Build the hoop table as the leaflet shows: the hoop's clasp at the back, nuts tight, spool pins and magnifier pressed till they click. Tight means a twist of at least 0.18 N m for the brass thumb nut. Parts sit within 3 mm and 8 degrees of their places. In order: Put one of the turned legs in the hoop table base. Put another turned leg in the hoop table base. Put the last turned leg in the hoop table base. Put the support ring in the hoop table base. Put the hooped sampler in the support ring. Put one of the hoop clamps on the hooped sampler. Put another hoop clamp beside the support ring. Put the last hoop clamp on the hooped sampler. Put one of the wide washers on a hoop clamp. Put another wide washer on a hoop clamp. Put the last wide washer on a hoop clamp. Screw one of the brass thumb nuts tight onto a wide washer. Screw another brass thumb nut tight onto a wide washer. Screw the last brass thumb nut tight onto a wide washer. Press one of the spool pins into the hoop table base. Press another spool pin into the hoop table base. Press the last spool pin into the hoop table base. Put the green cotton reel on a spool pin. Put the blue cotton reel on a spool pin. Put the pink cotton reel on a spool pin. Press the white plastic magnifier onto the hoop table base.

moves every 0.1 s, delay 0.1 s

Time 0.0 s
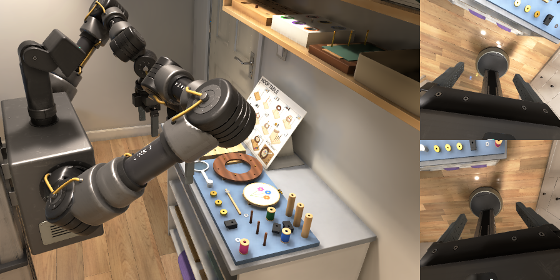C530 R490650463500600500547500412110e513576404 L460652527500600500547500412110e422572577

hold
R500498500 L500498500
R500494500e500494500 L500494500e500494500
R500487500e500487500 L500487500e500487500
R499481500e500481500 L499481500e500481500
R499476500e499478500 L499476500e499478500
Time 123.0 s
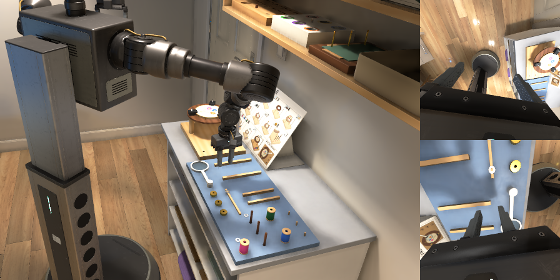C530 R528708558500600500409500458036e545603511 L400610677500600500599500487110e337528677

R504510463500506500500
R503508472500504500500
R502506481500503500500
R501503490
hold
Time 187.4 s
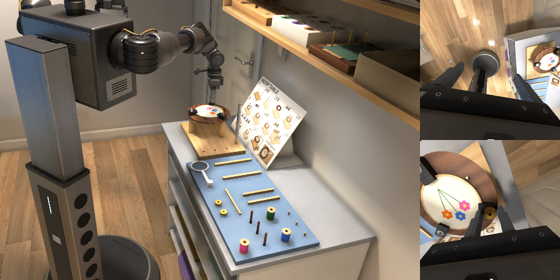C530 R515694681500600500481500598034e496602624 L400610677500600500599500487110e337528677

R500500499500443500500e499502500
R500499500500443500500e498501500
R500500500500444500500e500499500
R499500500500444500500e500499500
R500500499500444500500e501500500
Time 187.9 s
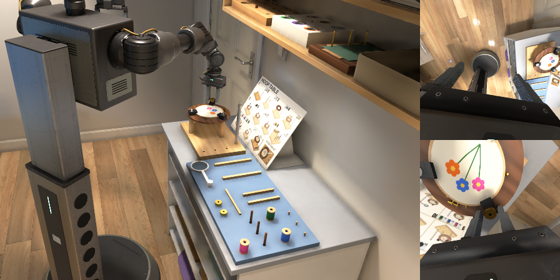C530 R515694681500600500406500534034e496602624 L400610677500600500599500487110e337528677

R500500500500444500500e500499501
R500500500500444500500e499501500
R500499500500443500500e499501500
R500500499500444500500e501501500
R500500500500444500500e500500500
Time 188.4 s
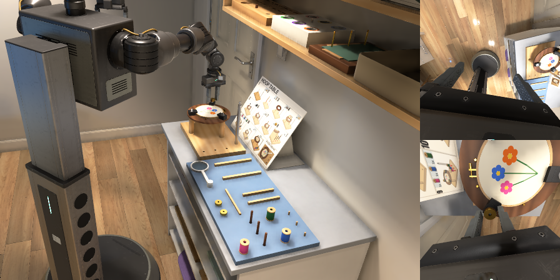C530 R515694681500600500422500437034e496602624 L400610677500600500599500487110e337528677

R500500500500448500500
R500500500500466500500
hold
hold
R500499500
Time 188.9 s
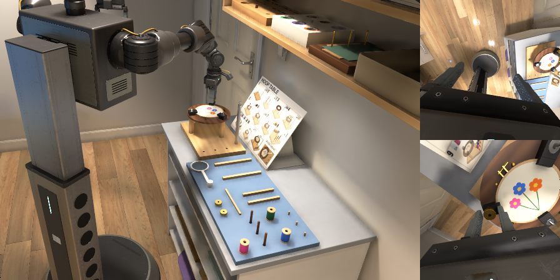C530 R515694681500600500472500404034e496600624 L400610677500600500599500487110e337528677

hold
hold
R500500500500500500466
hold
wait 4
R500500500500504500500
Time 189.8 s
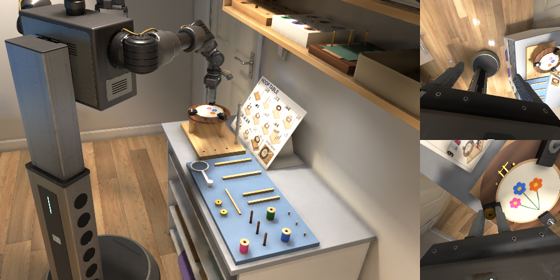C530 R515694681500600500471500404025e496600624 L400610677500600500599500487110e337528677

R500500500500522500500
R500500500500543500500
R500500500500554500500e488517504
R500500500500556500500
R500500500500557500500
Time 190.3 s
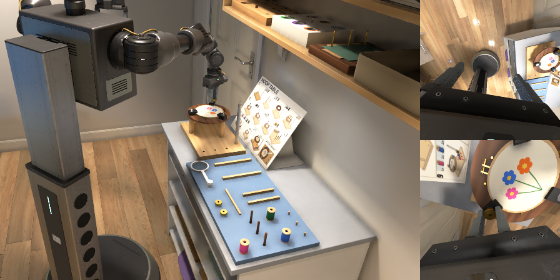C530 R515694681500600500428500431025e494605625 L400610677500600500599500487110e337528677

R500500500500556500500e488510504
R500500500500557500500e498502501
R500500500500556500500e502499499
R500500500500556500500e501499500
R501500500500556500500e499501500
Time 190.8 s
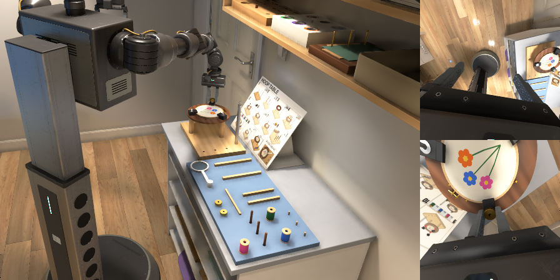C530 R515694681500600500403500526025e490609626 L400610677500600500599500487110e337528677

R501500500500557500500e500501500
R501500500500556500500e500501500
R501500500500556500500e500500500
R501500500500557500500e500500500
R501500500500557500500e502499499
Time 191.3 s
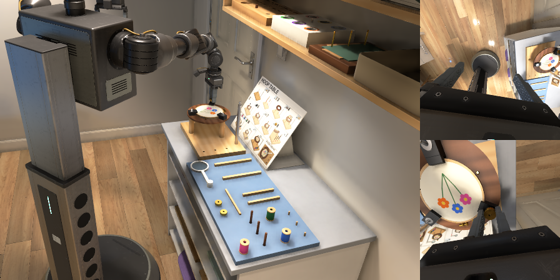C530 R515694681499600500471500596025e489609626 L399610677500600500599500487110e337528677

R501500500500557500500e502499499
R501500500500556500500e501500500
R501500499500556500500e500501500
R501500499500557500500e501500500
R501500499500557500500e502499500
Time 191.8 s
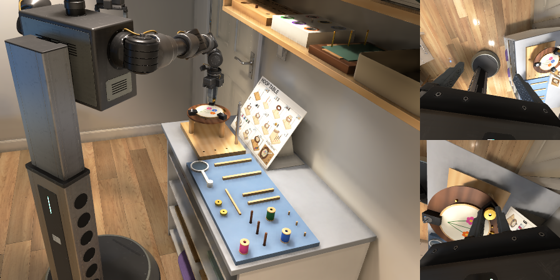C530 R515694682500600500567500574025e490609626 L399610677500600500599500487110e337528677

R501500499500556500500e500500500
R501500499500556500500e499501501
R501500499500557500500e499501501
R500500499500557500500e502499499
R500500499500556500500e501499500
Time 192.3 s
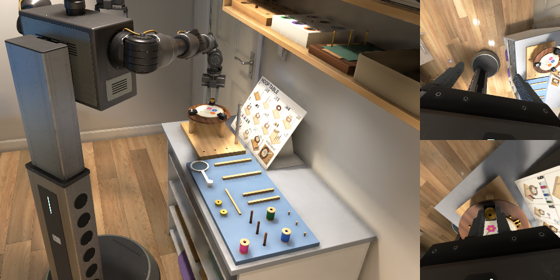C530 R515695682500600501598500481025e489609626 L399610677500600500599500487110e337528677

R500500499500552500500e495503502
R500500499500533500500
R500500499500513500500
hold
hold
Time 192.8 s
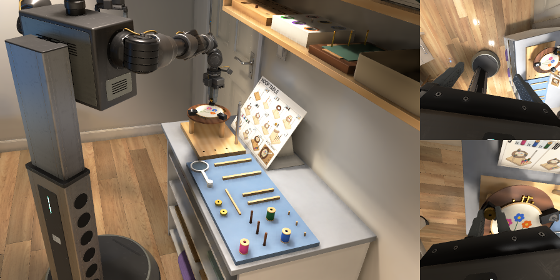C530 R515695682501600500562500422025e488610626 L399610678500600500599500487110e337528677

R500500499500500500510
hold
hold
hold
R500499500500487500500
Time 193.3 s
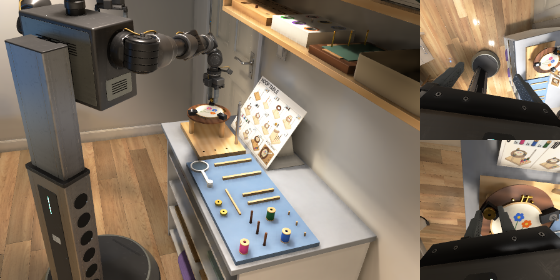C530 R515695681501600500562500421035e488610626 L400610677500600500599500487110e337528677

R500500500500466500500
R500500500500450500500e519486494
R500500500500445500500
R500499500500444500500
R500499500500444500500
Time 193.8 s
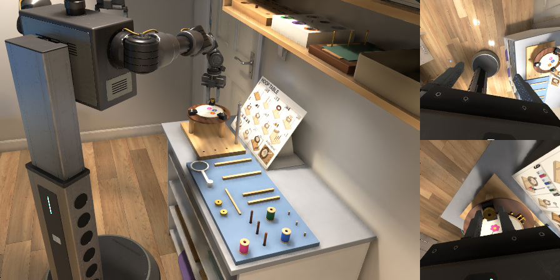C530 R515695681500600500598500483035e494605624 L400610677500600500599500487110e337528677

R499499500500444500500e504495499
R500500500500444500500
R500501500500444500500e500501500
R501499500500444500500e498502501
R499500499500444500500e499503501
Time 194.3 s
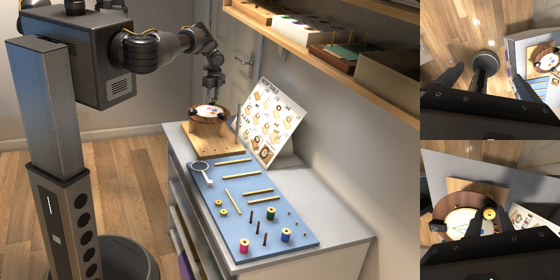C530 R515695681500600501566500575035e496602624 L400610677500600500599500487110e337528677

R500500499500444500500
R500500499500443500500e501499500
R500499500500444500500e498501501
R499500500500444500500e498501501
R500500500500444500500e498501501
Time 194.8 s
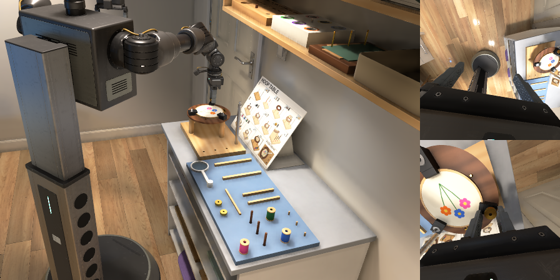C530 R515695681499600500471500596035e496602624 L400610677500600500599500487110e337528677

R500500500500443500500e498501500
R500500500500444500500e499499500
R500500500500444500500e500497500
R500500500500443500500e499499500
R500500500501443500500e501502500
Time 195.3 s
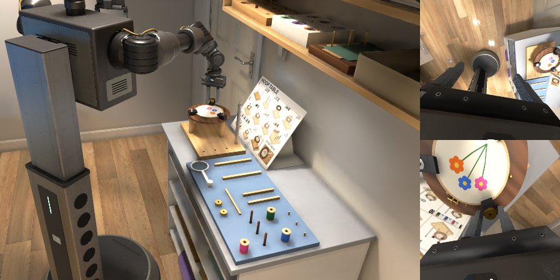C530 R515695681500600499403500524035e496602624 L400610677500600500599500487110e337528677

R500500500501444500500e502502499
R500500500500444500500e500500500
R500499500500443500500e499501501
R500499500500443500500e499500500
R500500499500444500500
